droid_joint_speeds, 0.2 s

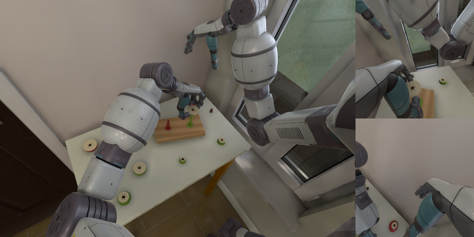R joints 42 20 15 130 25 -115 2, 593 -360 278, 0 0 -100, 100 0 0, 119, tips 21 -14 152, 30 130 154, 6 130 155. L joints 68 11 -63 98 75 -77 -16, 500 -230 117, -30 1 -96, 3 100 0, 27, tips 25 -26 133, 25 -91 135, 9 -56 78. Torso joints 489. Camera 229 197 723, 38 -47 -79, -72 -69 6

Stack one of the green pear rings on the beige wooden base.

[0.00, 0.00, 0.00, 0.00, 0.00, 0.00, 0.00, 0.00, 0.000, 0.000, 0.000, 0.000, 0.000, 0.000, 0.000, 0.000, 0.000, -0.04, 0.00, -0.02, -0.04, -0.03, 0.04, -0.05, 0.90, 0.000, 0.000, 0.000, 0.000, 0.000, 0.000, 0.000, 0.000, 0.000, 0.000]
